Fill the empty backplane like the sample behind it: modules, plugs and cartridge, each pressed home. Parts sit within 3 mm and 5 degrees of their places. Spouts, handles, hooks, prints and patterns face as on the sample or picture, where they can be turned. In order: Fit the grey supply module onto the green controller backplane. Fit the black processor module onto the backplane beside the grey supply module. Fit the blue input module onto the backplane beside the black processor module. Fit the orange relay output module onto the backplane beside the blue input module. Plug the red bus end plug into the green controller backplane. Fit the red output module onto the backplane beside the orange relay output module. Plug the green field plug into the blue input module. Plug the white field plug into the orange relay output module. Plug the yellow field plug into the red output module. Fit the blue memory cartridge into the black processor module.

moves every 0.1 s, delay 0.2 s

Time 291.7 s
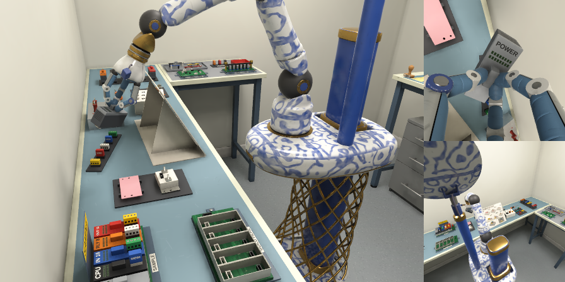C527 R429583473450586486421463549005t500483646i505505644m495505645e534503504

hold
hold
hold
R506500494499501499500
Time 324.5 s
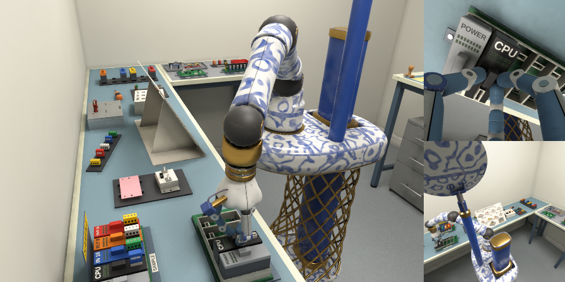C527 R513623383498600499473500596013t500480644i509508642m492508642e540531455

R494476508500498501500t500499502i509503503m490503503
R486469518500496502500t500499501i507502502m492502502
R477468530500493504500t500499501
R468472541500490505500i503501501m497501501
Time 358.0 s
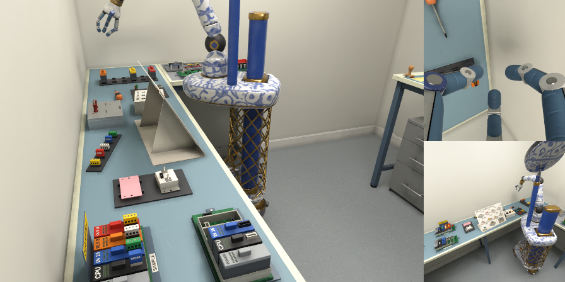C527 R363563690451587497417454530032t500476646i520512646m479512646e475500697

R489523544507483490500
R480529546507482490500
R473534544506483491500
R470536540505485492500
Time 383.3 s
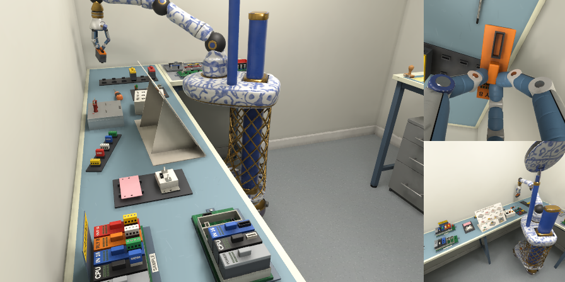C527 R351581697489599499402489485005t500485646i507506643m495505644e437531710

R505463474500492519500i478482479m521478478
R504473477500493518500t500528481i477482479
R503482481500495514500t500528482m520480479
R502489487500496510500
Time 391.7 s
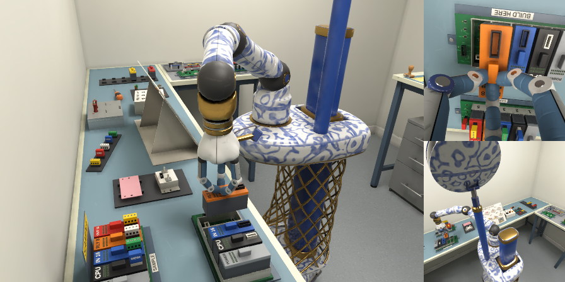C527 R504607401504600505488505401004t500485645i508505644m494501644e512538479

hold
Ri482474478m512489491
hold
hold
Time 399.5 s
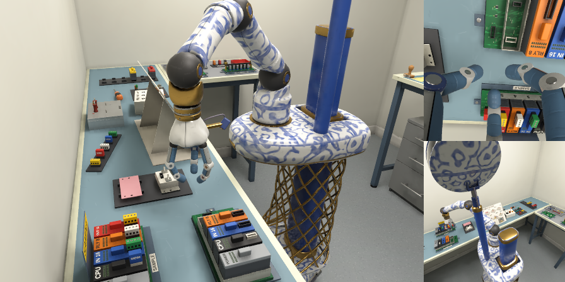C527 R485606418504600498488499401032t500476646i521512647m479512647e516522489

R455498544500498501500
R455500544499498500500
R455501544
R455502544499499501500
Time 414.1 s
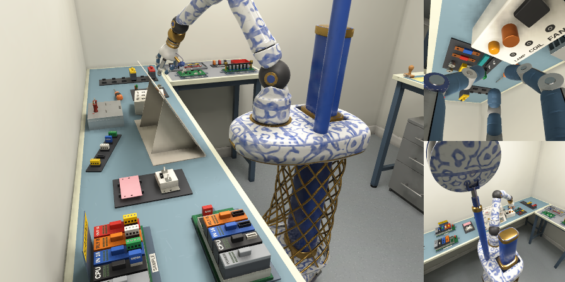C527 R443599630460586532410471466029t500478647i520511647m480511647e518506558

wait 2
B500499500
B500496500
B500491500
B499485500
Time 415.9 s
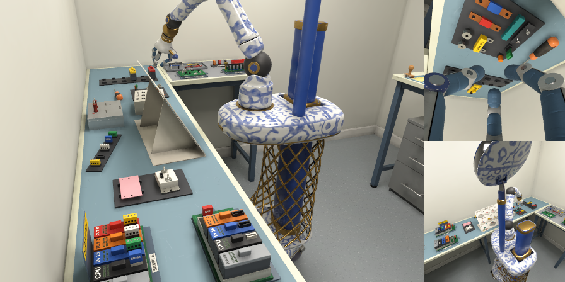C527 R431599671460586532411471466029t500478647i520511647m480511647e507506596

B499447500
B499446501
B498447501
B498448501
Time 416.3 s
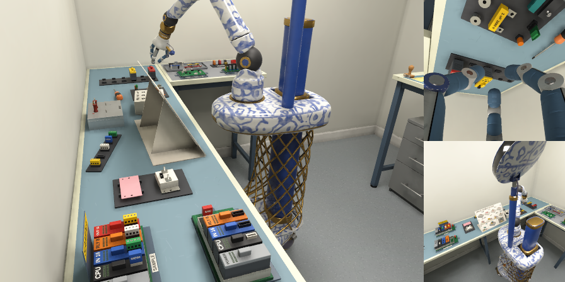C527 R425599693460586532411471466029t500478647i520511647m480511647e501506619

B498448500
B498450500
B498452500
B499455501
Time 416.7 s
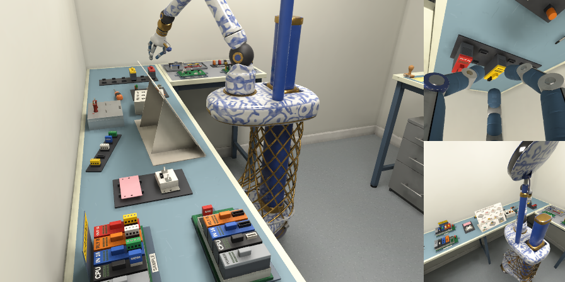C527 R419599715460586532411471465029t500478647i520511647m480511647e495506641

B499458501
B499461500
B499464500
B499469500
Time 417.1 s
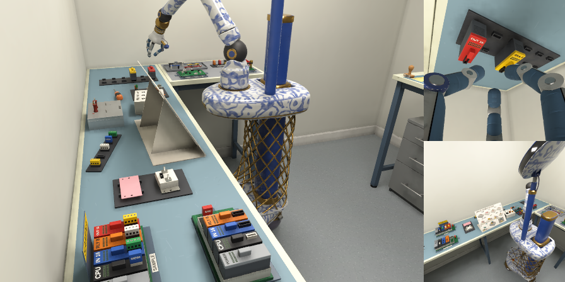C527 R413599734460586532411471465029t500478647i520511647m480511647e489506660

B499473501
B499477501
B499482500
B499487500
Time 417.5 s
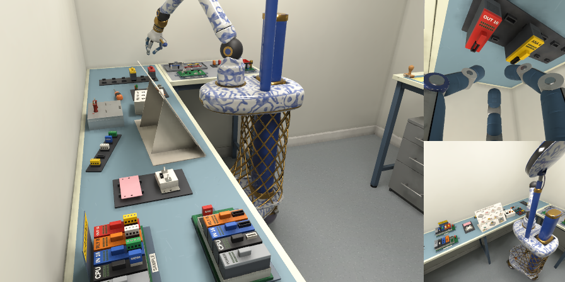C527 R410599747460586532411471465029t500478647i520511647m480511647e486506674

B500492500
hold
hold
hold
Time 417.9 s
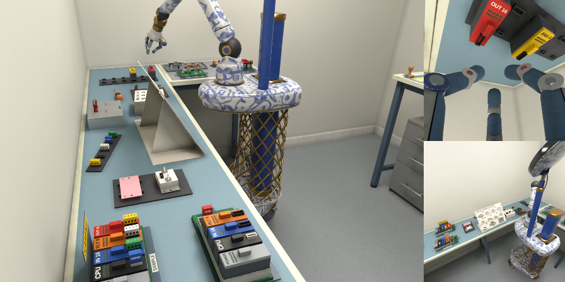C527 R409599752460586532411471465029t500478647i520511647m480511647e484506680

hold
hold
hold
R500500500498500498500
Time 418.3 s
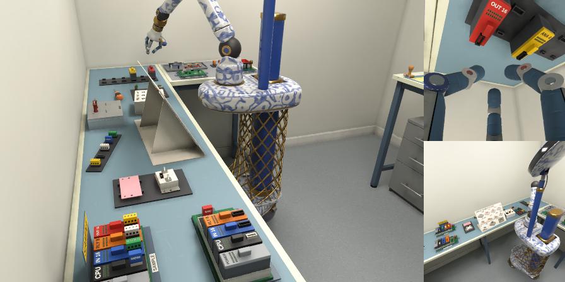C527 R409599751460586532411471465029t500478647i520511647m480511647e484506680

R499501501496500495500
R498503503495500492500
R497505503493500489500
R497507504490501487500
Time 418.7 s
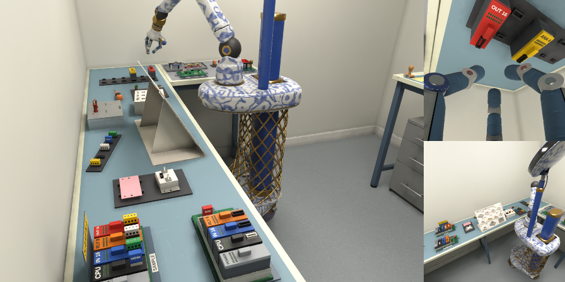C527 R409600752464589529409475466029t500478647i520511647m480511647e482507680

R497509504489501485500
R497513504489500484500
R497517504489500485500
R497523504490500487500
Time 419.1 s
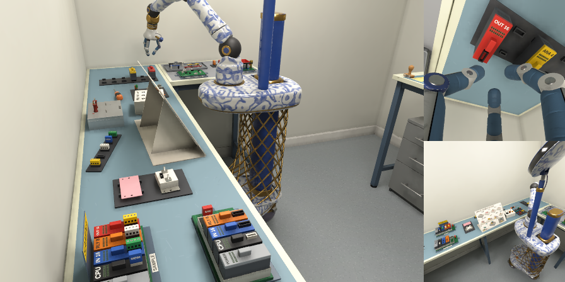C527 R408603753484598515405489470029t500478647i520511647m481511647e473516686

R498527503492500489500
R498523502496500494500
R499517501499501498500
R500509500
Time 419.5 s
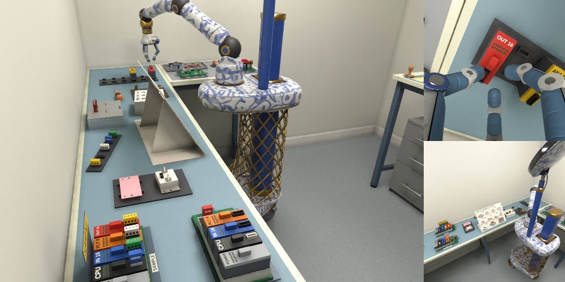C527 R407614754503600502404503471029t500478647i520511647m481511647e462532695

hold
hold
hold
R500507499499499500500
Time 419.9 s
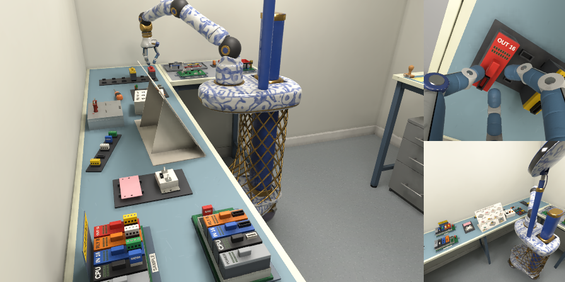C527 R407617754504600501404504471029t500478647i520511647m481511647e461535697

R500515500
R499516500
R499513500
R500508500
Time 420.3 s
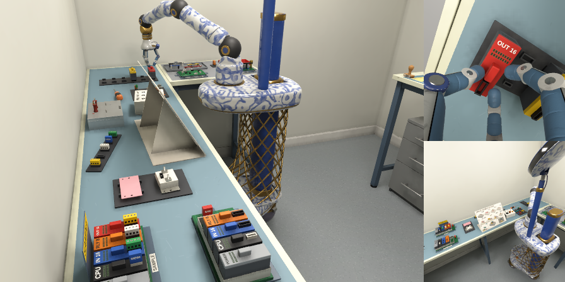C527 R407622754504600500405504470029t500478647i520511647m481511647e460536698

hold
hold
hold
Rt500505500i495497500m505497500
hold
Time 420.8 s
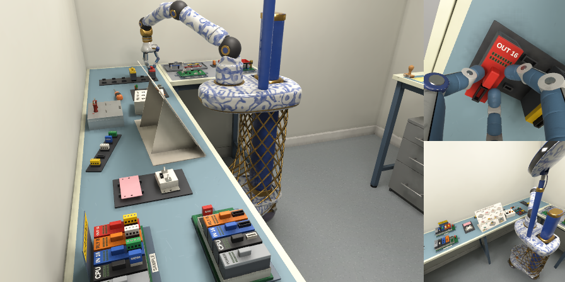C527 R407624754504600501405504470029t500478647i520511647m481511647e459538698

Rt500505500i495497500m505497500
Rt500505500i495497500m505497500
Rt500501500i495497500m505497500
Rt500502499i498499499m502499499
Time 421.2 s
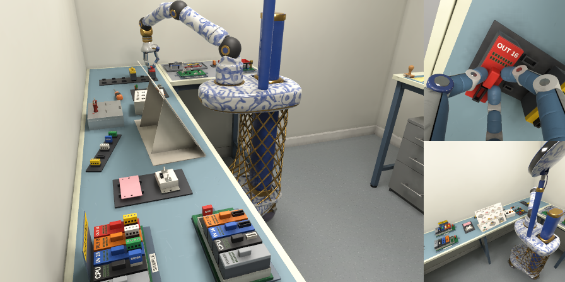C527 R407624754504600501405504470019t500482647i515509647m485508647e459538698

Rt500513493i486491491m514491491
Rt500524487i474485480m526485480
Rt500530481i469481472m531481472
Ri476482478m524482478
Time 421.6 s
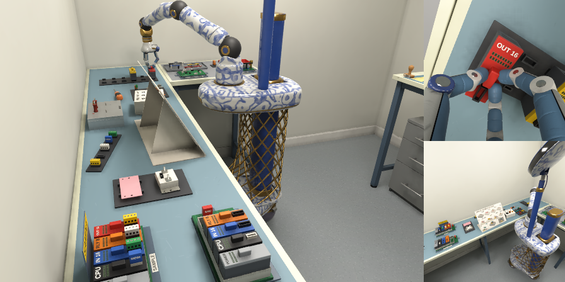C527 R407624754504600501405504470009t500484647i508507645m492507645e459538698

R500494499t500529481i474482476m526481476
R500486500t500528482
R501476499
R501467498500500501500
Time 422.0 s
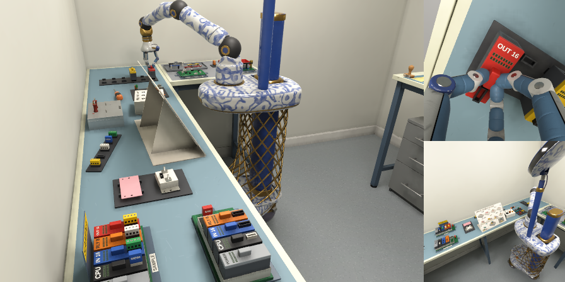C527 R407623754504600501405504470006t500485646i505507643m495507643e460537698

R498462490500502502500
R496461476499504503500
R493464461498506504500
R492469450498509506500
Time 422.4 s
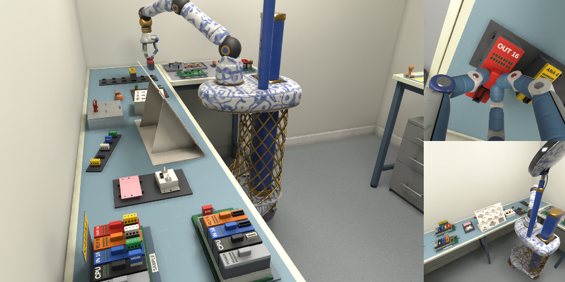C527 R406609751501600501404501472006t500485646i505507643m495507643e462532695

R491476444498510506500
R490480441497510506500
R489483441496510507500e516477467
R489485441496510507500
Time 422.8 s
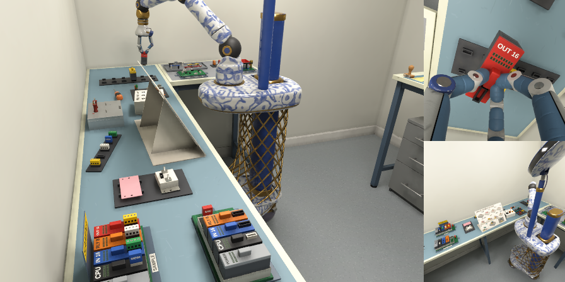C527 R402596728492600499401492486006t500485646i505507643m495507643e469517682

R490487441496510507500
R490488440495511507500
R490489440495510506500
R489490439495510506500
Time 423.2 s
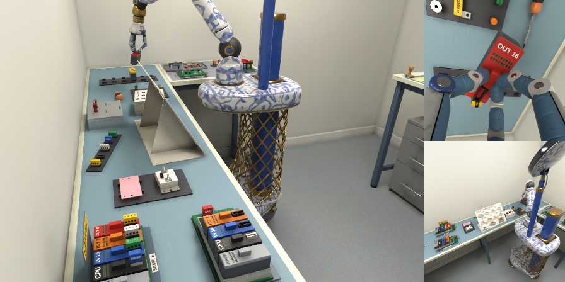C527 R397590702480598495402480502006t500485646i505507643m495507643e477508668

R489491439495510507500
R490491439495510507500
R490492439494510507500
R489493439493510507500
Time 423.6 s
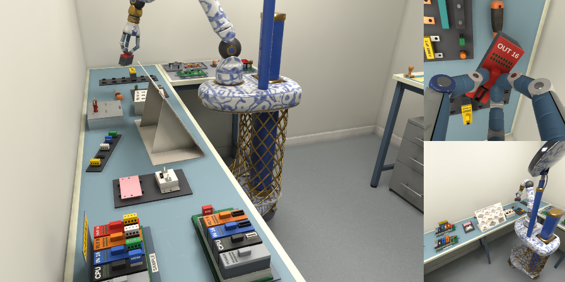C527 R392586675470595493406471519006t500485646i505507643m495507643e485503659

R489493439493510507500
R489494440493509506500
R490495443494509506500
R491496449494508506500
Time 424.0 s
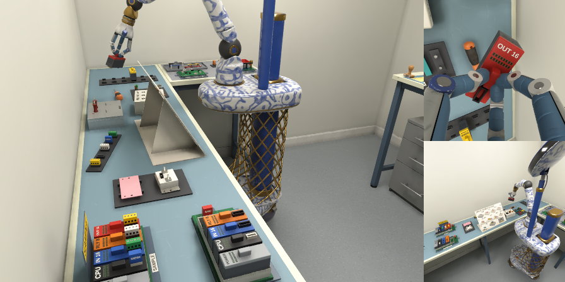C527 R386583648459590490414465536006t500485646i505507643m495507643e490501652

R493496459495506505500
R496497473496504503500
R498498486497502502500
R499499495
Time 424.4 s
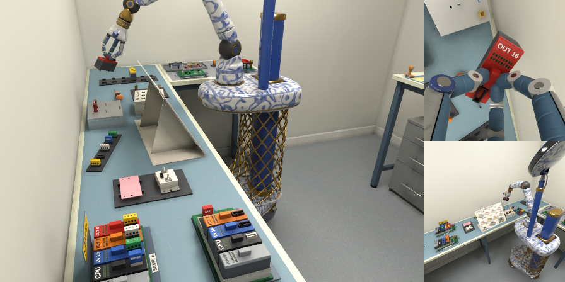C527 R382582627451586488421462548006t500485646i505507643m495507643e490502645

hold
hold
hold
B500501500
B500505500
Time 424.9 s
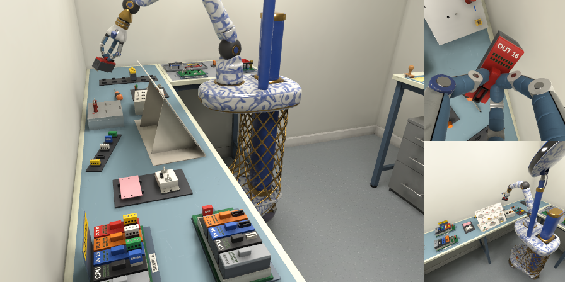C527 R382582625450585487422462549006t500485646i505507643m495507643e490502643

B501510500
B501516500
B502521500
B502525500
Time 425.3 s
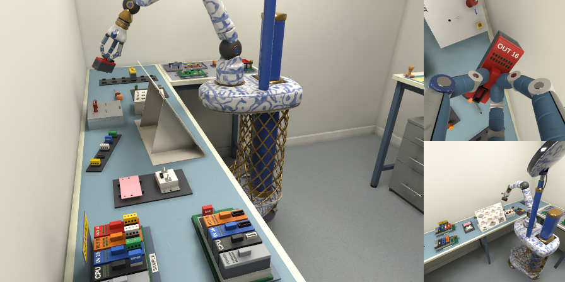C527 R382581622450585487422462549006t500485646i505507643m495507643e491502641

B502530500
B502534500
B503539500
B503542500
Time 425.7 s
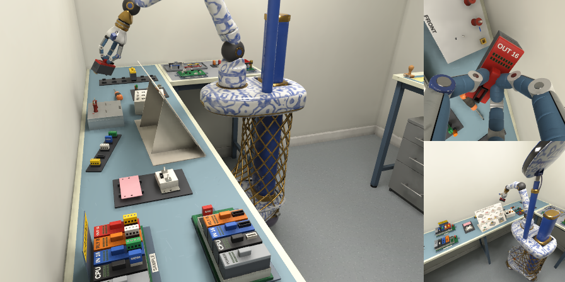C527 R385582611450585487422462549006t500485646i505507643m495507643e493502631

B504546500
B504549500
B504551500
B504553500
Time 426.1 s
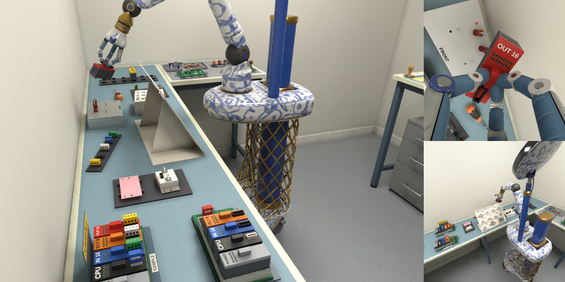C527 R390581592450585487422462549006t500485646i505507643m495507643e497502613

B504555500
B504557500
B504557500
B504556500
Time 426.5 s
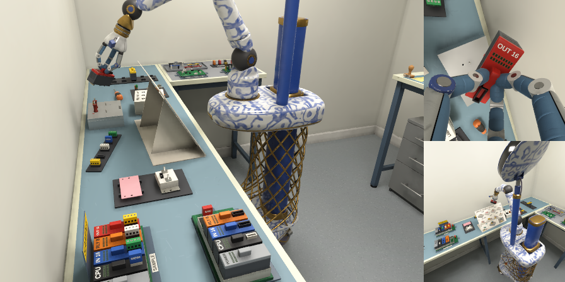C527 R395582568450585487422462549006t500485646i505507643m495507643e503502590

B504556500
B504555500
B504554500
B504553500
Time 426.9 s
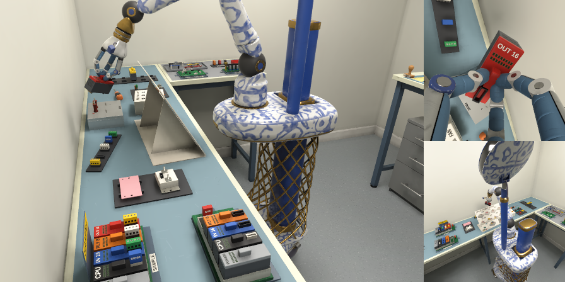C527 R401582544450585487422462549006t500485646i505507643m495507643e509502565

B504551500
B504548500
B503544500
B503541500
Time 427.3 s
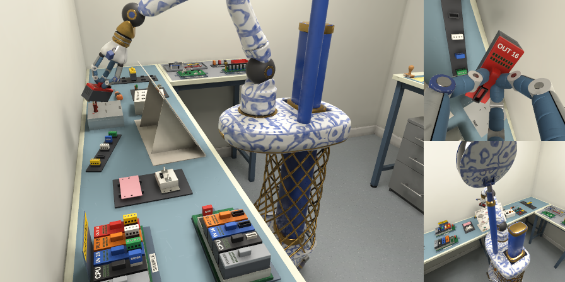C527 R406582521450585487422462549006t500485646i505507643m495507643e514502542

B503537500
B502533500
B502528500
B502523500
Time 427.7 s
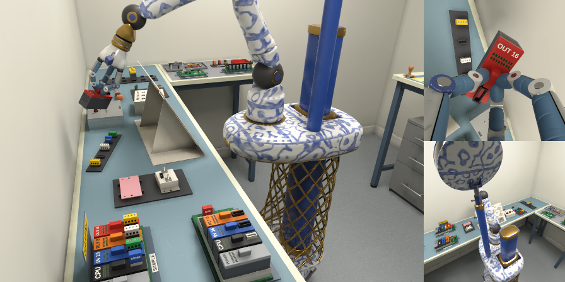C527 R410582504450585487422462549006t500485646i505507643m495507643e518502524

B501518500
B501513500
B501508500
hold
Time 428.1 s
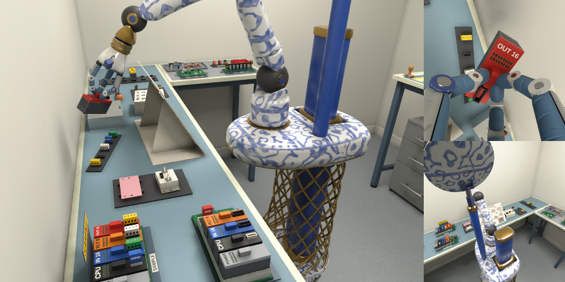C527 R412582495450586487422462549006t500485646i505507643m495507643e521502514

hold
hold
hold
hold
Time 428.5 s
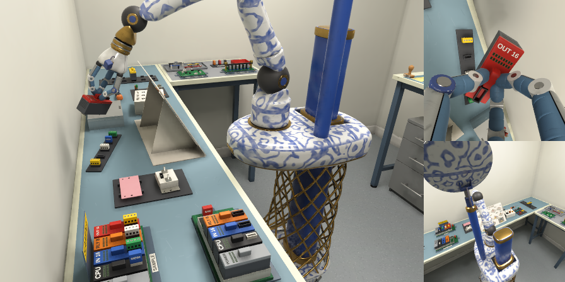C527 R412581494450585487422462549006t500485646i505507643m495507643e521502512

hold
R501499499
R507500494499501499500
R515500487499503497500
R526500477498506495500
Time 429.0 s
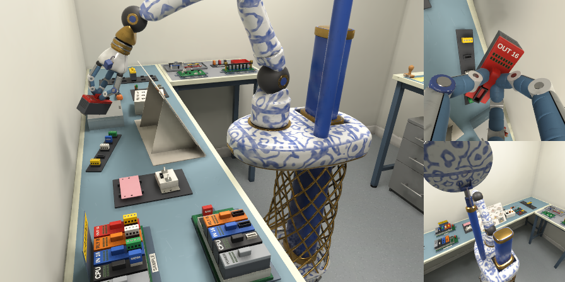C527 R413581493450585487422462549006t500485646i505507643m495507643e521502512

R535501468497508493500
R542503462497509491500
R546504459497510490500
R547504458497511491500
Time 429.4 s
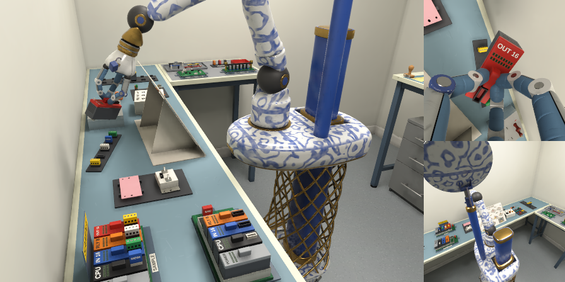C527 R423582484455588488424469557006t500485646i505507643m495507643e527501510

R548504457497511491500
R547505458498510490500
R546505458498511490500
R546506457498511490500
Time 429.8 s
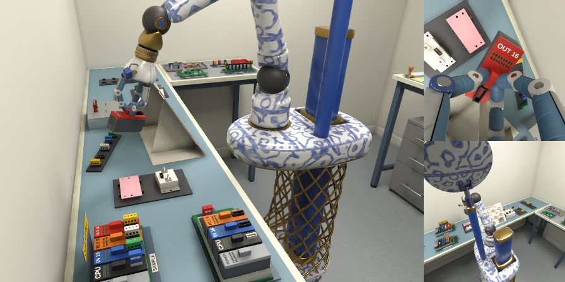C527 R444584465465593490431482570006t500485646i505507643m495507643e535499507

R548507457499511490500
R547508458499511491500
R546509458499511491500
R546511458499511491500
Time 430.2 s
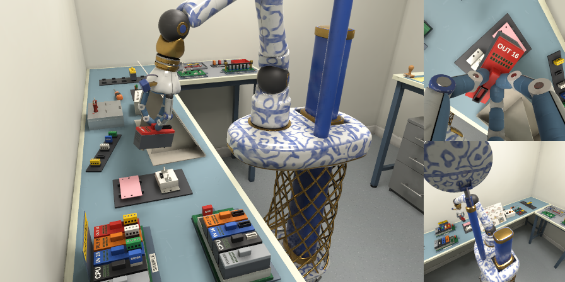C527 R465587446478597493441492581006t500485646i505507643m495507643e538500501

R546513458500511491500
R545515459500511491500
R544518460500511492500e508515471
R538522466500509493500
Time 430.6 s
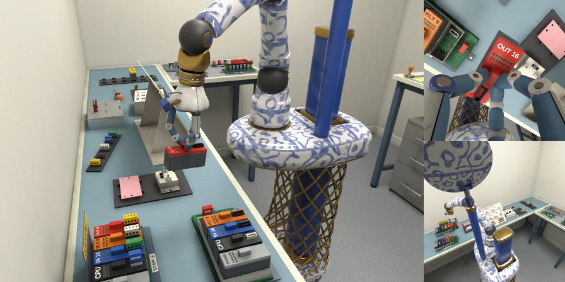C527 R486592428489599495455499590006t500485646i505507643m495507643e541504491

R529525474500507494500
R516523485500504497500
R506518494500502499500
R502509499
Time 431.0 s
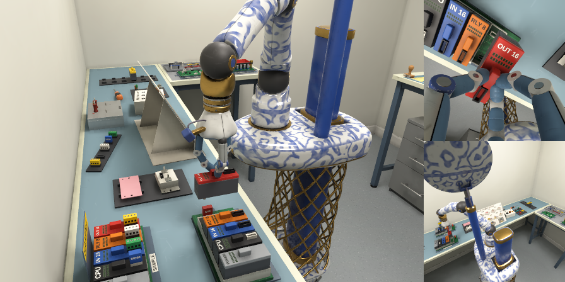C527 R503602413499600497469502595006t500485646i505507643m495507643e544511479

hold
hold
hold
R497504501
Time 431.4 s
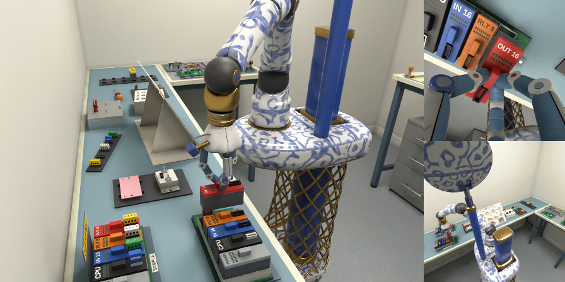C527 R505607411500600498471502596006t500485646i505507643m495507643e544513477

R496511502500499499500
R497517502
R499520501
R500517500
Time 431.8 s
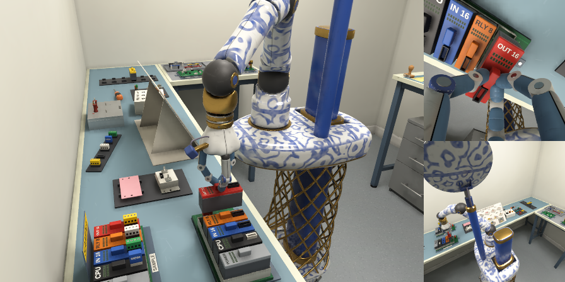C527 R504610411501600498470503595006t500485646i505507643m495507643e543513476

R500512500
R500506500
hold
hold
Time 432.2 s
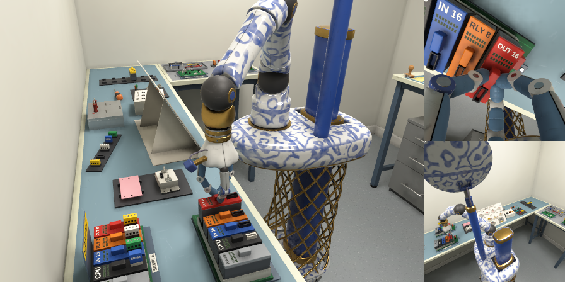C527 R504618411501600498470503595006t500485646i505507643m495507643e542516473

hold
R500502501
R501506501500501500500
R501508501
R500509500
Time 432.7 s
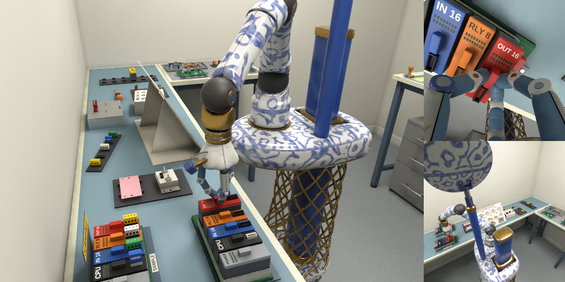C527 R504619412501600497470503595006t500485646i505507643m495507643e542516473

R500510500
R500512500
R500516500
R500518501
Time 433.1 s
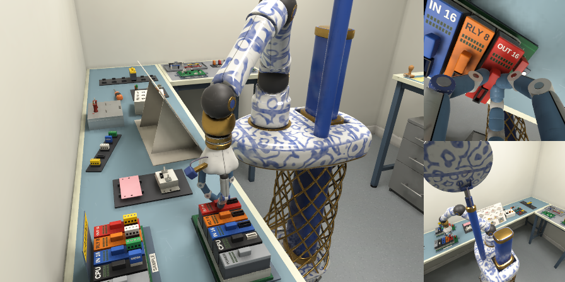C527 R504622412501600497471503596006t500486646i505507643m495507643e542517472

hold
R500513501
R500509501
R500504501
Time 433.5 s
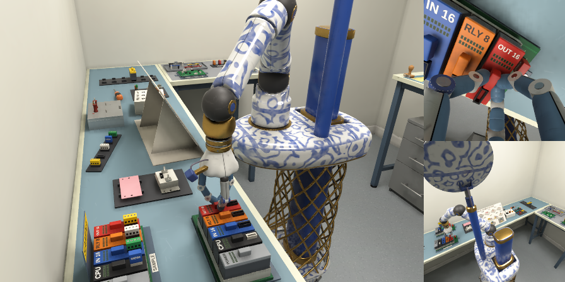C527 R504623411501600496471504596006t500486645i505508643m495508643e541518471

R500500501
R500497501
R500497501
hold
